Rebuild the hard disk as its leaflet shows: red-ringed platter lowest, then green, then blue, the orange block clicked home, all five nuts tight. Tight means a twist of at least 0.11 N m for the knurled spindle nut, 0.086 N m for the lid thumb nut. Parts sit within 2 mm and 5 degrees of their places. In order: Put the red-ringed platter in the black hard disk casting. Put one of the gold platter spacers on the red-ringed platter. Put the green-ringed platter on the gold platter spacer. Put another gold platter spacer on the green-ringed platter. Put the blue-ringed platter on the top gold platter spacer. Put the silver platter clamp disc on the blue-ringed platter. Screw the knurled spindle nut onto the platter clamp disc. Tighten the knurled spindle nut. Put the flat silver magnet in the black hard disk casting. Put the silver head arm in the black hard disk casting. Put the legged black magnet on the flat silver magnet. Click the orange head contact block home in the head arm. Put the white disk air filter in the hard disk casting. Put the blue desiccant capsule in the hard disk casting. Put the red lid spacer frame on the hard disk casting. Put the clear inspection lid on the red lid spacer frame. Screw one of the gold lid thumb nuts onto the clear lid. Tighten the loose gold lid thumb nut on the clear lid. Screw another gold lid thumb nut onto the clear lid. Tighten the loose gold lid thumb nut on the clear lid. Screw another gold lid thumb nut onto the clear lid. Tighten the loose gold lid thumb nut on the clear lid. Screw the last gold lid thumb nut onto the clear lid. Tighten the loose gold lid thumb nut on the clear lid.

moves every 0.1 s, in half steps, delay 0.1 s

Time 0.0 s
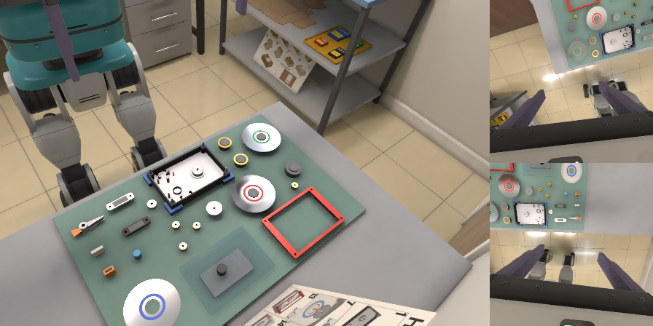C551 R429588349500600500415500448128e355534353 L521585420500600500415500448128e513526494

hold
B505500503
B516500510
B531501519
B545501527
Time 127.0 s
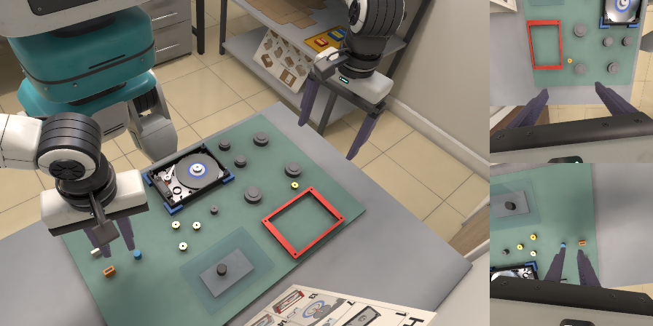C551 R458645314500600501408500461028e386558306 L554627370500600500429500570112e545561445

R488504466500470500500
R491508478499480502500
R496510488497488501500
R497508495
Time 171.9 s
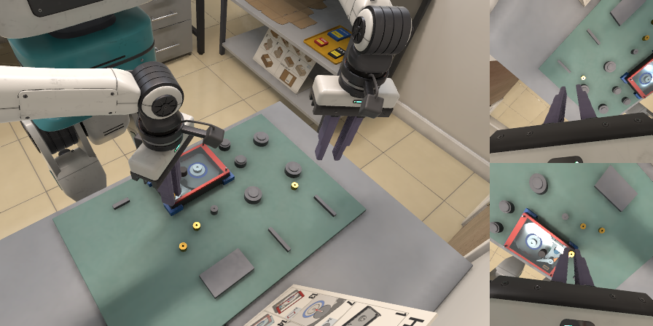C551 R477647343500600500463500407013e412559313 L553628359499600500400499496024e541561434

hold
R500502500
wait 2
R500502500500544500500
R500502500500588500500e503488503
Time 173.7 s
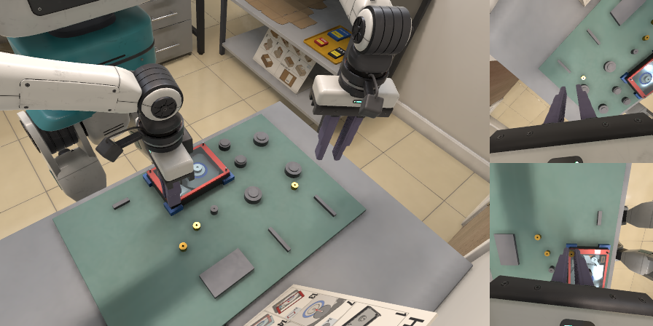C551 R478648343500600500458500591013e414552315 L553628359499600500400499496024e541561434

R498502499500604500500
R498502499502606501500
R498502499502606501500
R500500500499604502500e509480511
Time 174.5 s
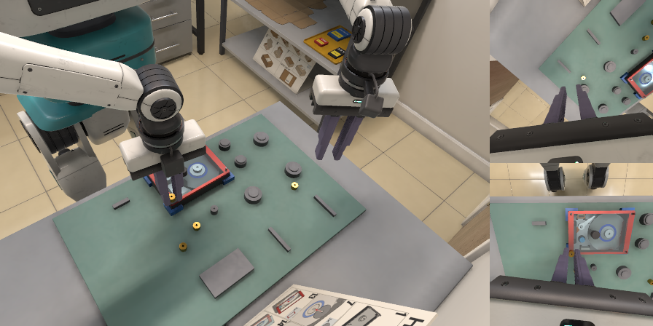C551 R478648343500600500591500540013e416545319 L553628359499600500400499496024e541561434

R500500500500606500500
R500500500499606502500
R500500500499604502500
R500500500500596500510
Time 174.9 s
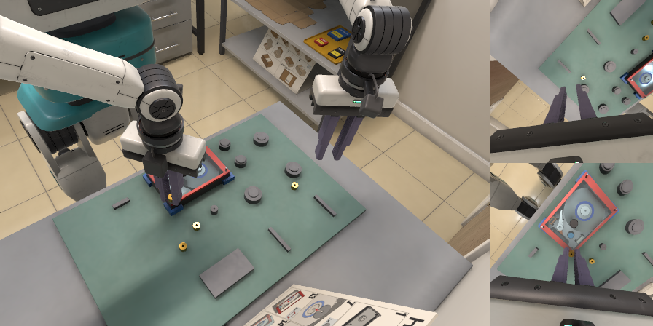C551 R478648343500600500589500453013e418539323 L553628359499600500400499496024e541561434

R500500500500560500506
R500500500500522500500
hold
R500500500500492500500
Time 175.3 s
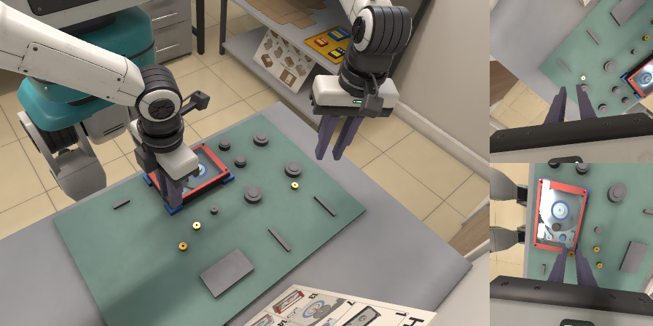C551 R478648343500600500566500424023e419537324 L553628359499600500400499496024e541561434

R500500500500452500500
R500500500500412500500
R500500500500394500500
R501500498500390500500
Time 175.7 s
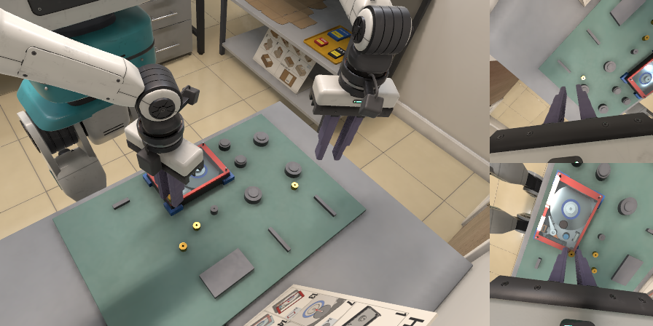C551 R477648343500600500592500460019e417541321 L553628359499600500400499496024e541561434

R500502500500390500500e494518487
R500500500500390500500
R500500500500390500500
R500500500500392500500
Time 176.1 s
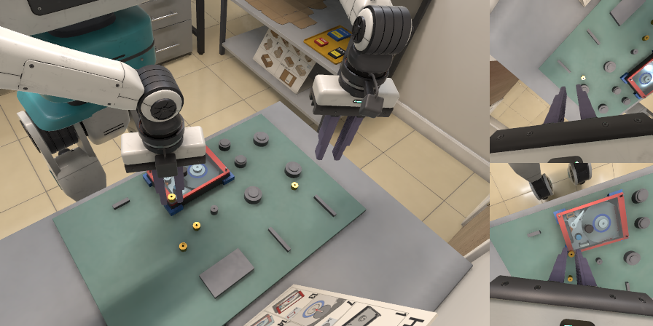C551 R477648343500600500595500532019e416544319 L553628359499600500400499496024e541561434

R500500500500392500500
R500500500501390498500
R500500500501390498500e496512494
R500500500500390500500
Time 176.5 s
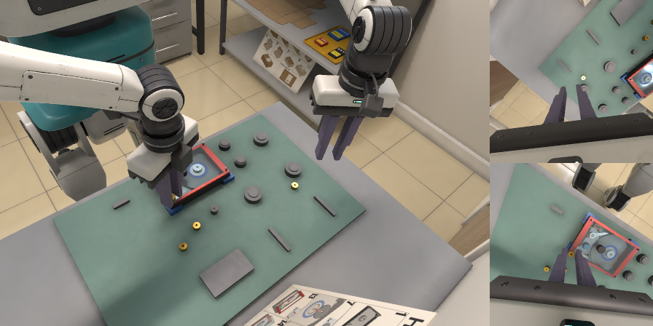C551 R478648343500600500540500592019e414549316 L553628359499600500400499496024e541561434

R500500500500390500500
R500502500500390500500
R500502500500390500500
R500500500500392500500
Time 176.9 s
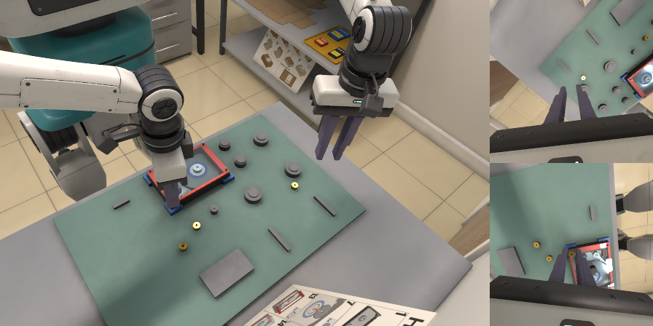C551 R477648343500600500459500591019e414552315 L553628359499600500400499496024e541561434

R500500500500392500500e497506497
R500500500500390500500
R500500500500390500500
R500500500500390500500
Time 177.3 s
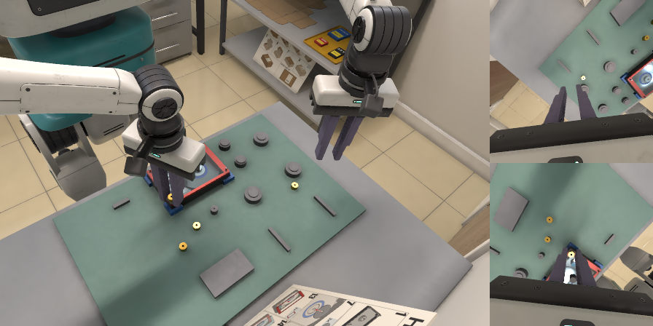C551 R478648343500600500405500531019e413555314 L553628359499600500400499496024e541561434

R500500500500390500500
R500500500500390500500e499508497
R500500500500390500500
R500500500500392500500
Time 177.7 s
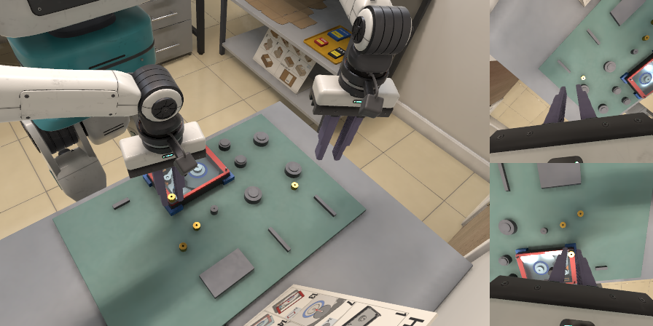C551 R478648343500600500419500441019e412558313 L553628359499600500400499496024e541561434

R500500500500392500500
R500500500500390500500e502504501
R500500500500390500500
R500500500500398500500
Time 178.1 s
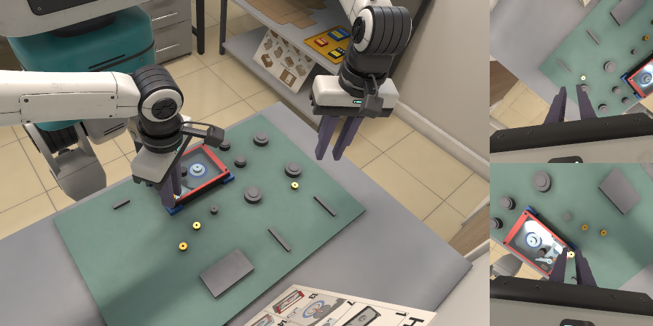C551 R478648343500600501478501402019e412560313 L553628359499600500400499496024e541561434

R500500500498436499500
hold
hold
R500500500500500500481
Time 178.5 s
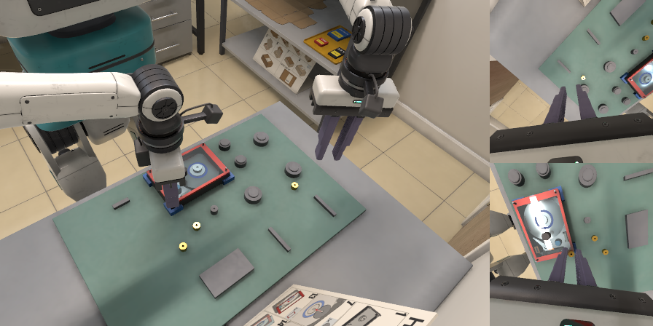C551 R477648343500600500527500404019e412561312 L553628359499600500400499496024e541561434

hold
hold
hold
hold
hold
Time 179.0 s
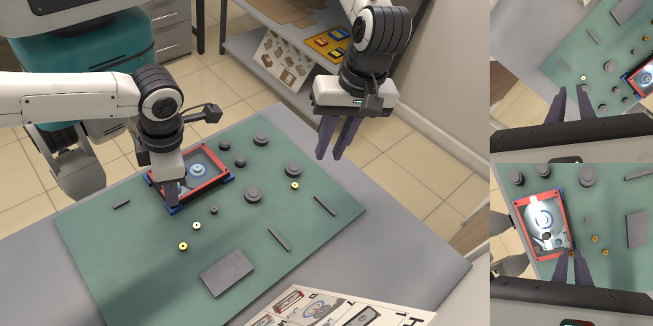C551 R477648343500600500527500404013e412561312 L553628359499600500400499496024e541561434

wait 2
R500500500500546500500
R500500500500592500500e503490503
R500500500500608500500
R500500500500610500500
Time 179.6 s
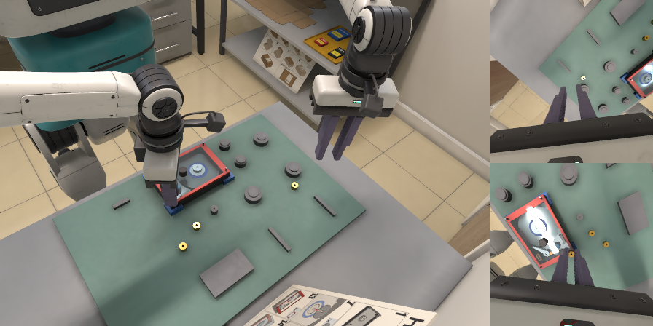C551 R477648343500600500493500400013e412560313 L553628359499600500400499496024e541561434

R500500500500610500500
R500500500500610500500e503488503
R500500500500610500500
R500500500500610500500
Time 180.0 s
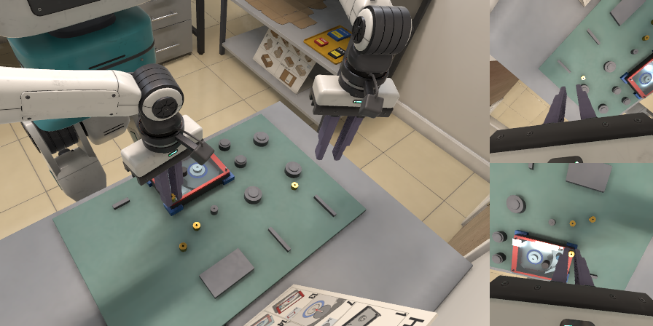C551 R477648343500600500422500438013e412558313 L553628359499600500400499496024e541561434

R501500498500610500500e501490503
R500500500500610500500
R500500500500610500500e503486505
R500500500500610500500
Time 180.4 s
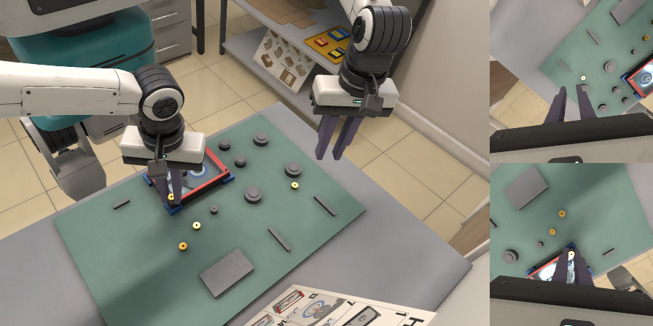C551 R478648343500600500404500527013e413555314 L553628359499600500400499496024e541561434

R500500500500610500500
R500500500500608500500e503484505
R500500500500608500500
R500500500500610500500
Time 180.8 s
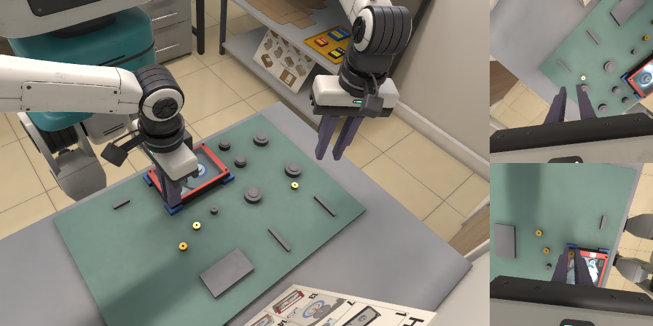C551 R478648343500600500446500584013e414553315 L553628359499600500400499496024e541561434

R500500500500610500500
R500500500500610500500e504482508
R500500500500610500500
R500500500500610500500
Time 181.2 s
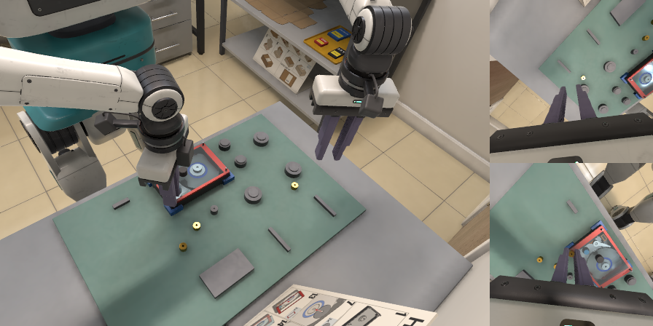C551 R478648343500600500526500597013e414550316 L553628359499600500400499496024e541561434

R500500500500610500500
R500500500500610500500e507478511
R500500500500610500500
R500500500500610500500
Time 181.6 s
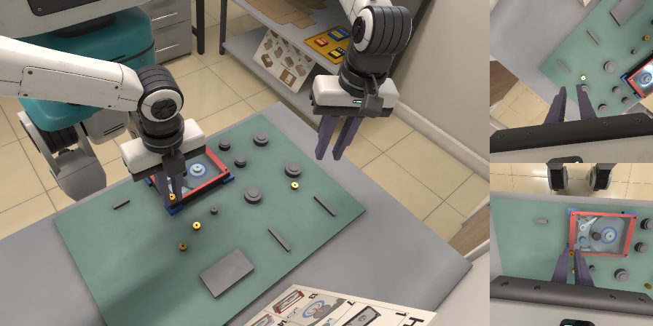C551 R478648343500600500589500545013e416546318 L553628359499600500400499496024e541561434

R500500500500608500500
R500500500500608500500
R500500500500610500500e512474521
R500500500500602500510
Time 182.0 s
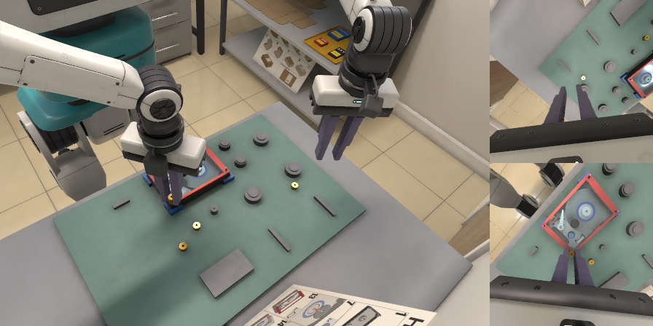C551 R478648343500600500589500455013e418540322 L553628359499600500400499496024e541561434

R500500500500564500506
hold
hold
hold
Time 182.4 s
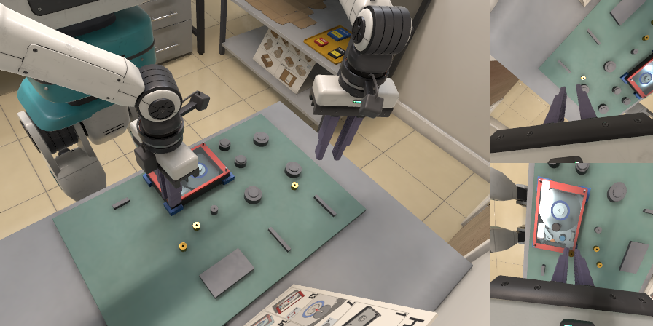C551 R478648343500600500566500425021e419538324 L553628359499600500400499496024e541561434

hold
R500500500500492500500
R500500500500454500500
R500500500500412500500
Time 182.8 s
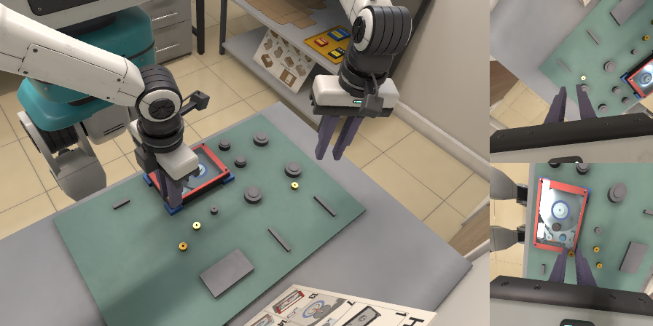C551 R478648343500600500568500426019e418538324 L553628359499600500400499496024e541561434

R501502498500394500500
R500500500500392500500
R500500500500390500500
R500500500500390500500
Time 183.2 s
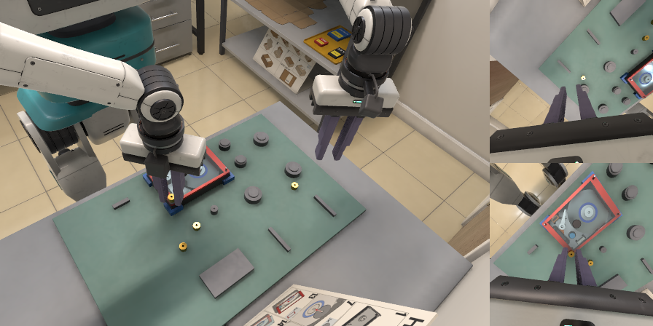C551 R478648343500600500600500491019e417543320 L553628359499600500400499496024e541561434

R500500500500390500500e496514492
R500500500500390500500
R500500500500392500500
R500500500500392500500
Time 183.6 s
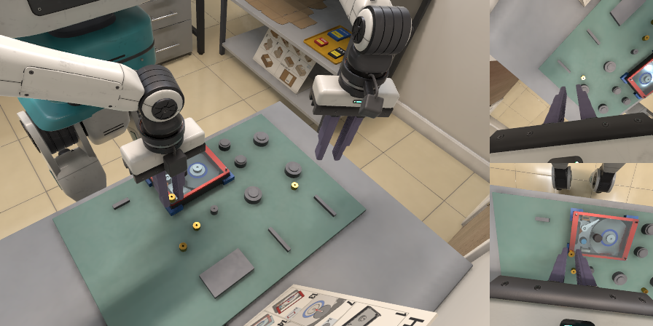C551 R478648343500600500573500568019e415547318 L553628359499600500400499496024e541561434

R500500500501390498500
R500500500501390498500
R500500500500390500500e497512495
R500502500500390500500
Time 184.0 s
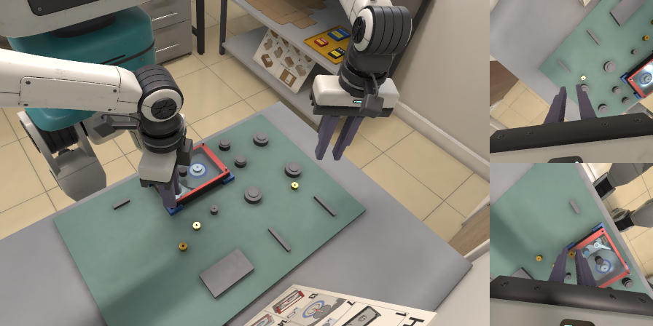C551 R478648343500600500500500600019e414551315 L553628359499600500400499496024e541561434

R500500500500390500500
R500500500500392500500
R500500500500392500500e499508497
R500500500500390500500
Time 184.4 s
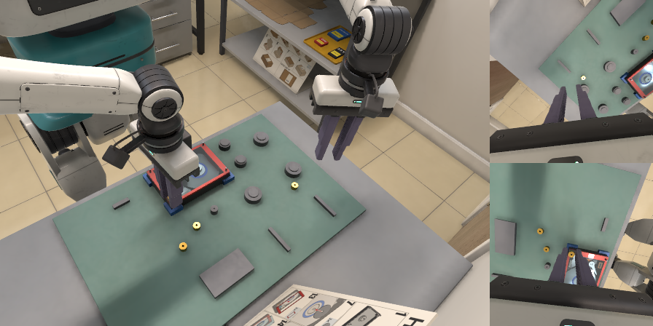C551 R478648343500600500426500567019e413555314 L553628359499600500400499496024e541561434

R500500500500390500500
R500500500500390500500
R500500500500390500500
R500500500500390500500e502504501
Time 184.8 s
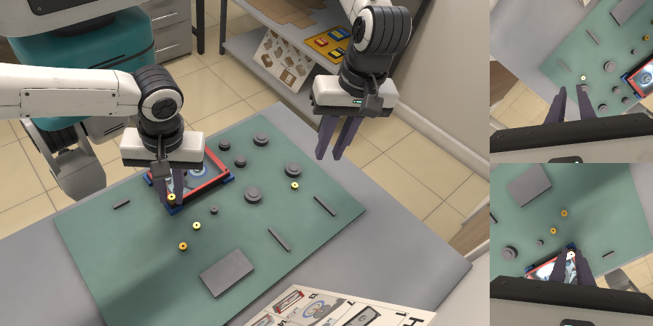C551 R478648343500600500401500490019e412557313 L553628359499600500400499496024e541561434

R500502500500390500500
R500500500500390500500
R498500499500392500500
R500500500500392500500
